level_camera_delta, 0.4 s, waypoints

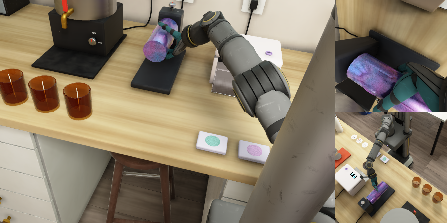R 11 449 882, -81 0 58, 0 100 -1, 81, tips 12 -10 103, 18 90 104, 3 90 105. Camera 575, 5 65 76, 100 -8 0

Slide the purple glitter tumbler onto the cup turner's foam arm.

R512499491500500500499t500500500i500499501m500501500
